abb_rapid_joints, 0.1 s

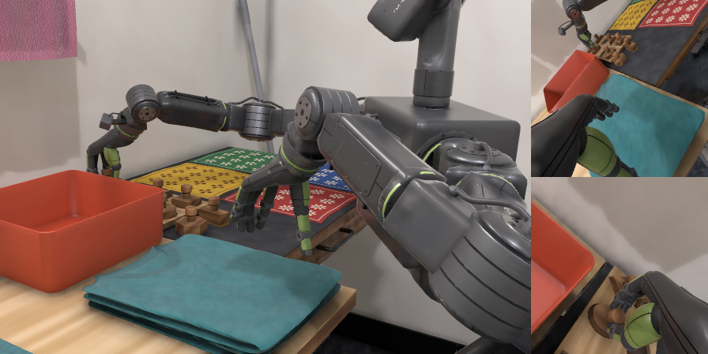R joints 81 47 -68 76 48 -83 57, 630 -370 820, 0 -1 -100, 85 -53 1, 17, tips 15 29 124, 24 60 126, 6 61 125, -10 43 56, -22 42 51. L joints 91 70 -63 141 -76 71 -166, 298 150 892, 0 0 -100, -50 87 0, 96, tips 15 12 123, 21 -106 124, 4 -106 125, -13 -107 122, -28 -104 102. Torso joints 226. Base. Camera 420 926 1201, -12 -95 -27, -99 12 2
T_ROB_R: MoveAbsJ [80.6,47.0,-68.3,76.2,48.4,-82.6,57.3], vmax, fine, tool0;
T_ROB_R: g_MoveTo 16.7;
T_ROB_R: Set_thumb [14.9,28.9,124.2];
T_ROB_R: Set_index [23.6,60.1,125.5];
T_ROB_R: Set_middle [6.0,61.1,125.4];
T_ROB_R: Set_ring [-10.1,43.0,55.9];
T_ROB_R: Set_little [-22.0,41.8,50.7];
T_ROB_L: MoveAbsJ [90.8,69.8,-63.1,140.7,-76.5,71.1,-165.7], vmax, fine, tool0;
T_ROB_L: g_MoveTo 96.0;
T_ROB_L: Set_thumb [15.0,12.0,123.1];
T_ROB_L: Set_index [21.1,-105.7,124.2];
T_ROB_L: Set_middle [4.0,-106.2,125.3];
T_ROB_L: Set_ring [-12.6,-106.9,121.5];
T_ROB_L: Set_little [-28.1,-104.4,102.2];
Set_torso [225.9];
Set_base [0.0,0.0,0.0];

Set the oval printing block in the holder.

T_ROB_R: MoveAbsJ [80.6,46.9,-68.3,76.2,48.5,-82.7,57.2], vmax, fine, tool0;
T_ROB_R: g_MoveTo 2.4;
T_ROB_R: Set_thumb [14.9,35.9,123.2];
T_ROB_R: Set_index [22.7,56.9,124.4];
T_ROB_R: Set_middle [6.2,58.0,124.2];
T_ROB_R: Set_ring [-10.7,42.6,55.4];
T_ROB_R: Set_little [-21.6,41.8,50.5];
Set_base [0.2,-0.1,0.0];
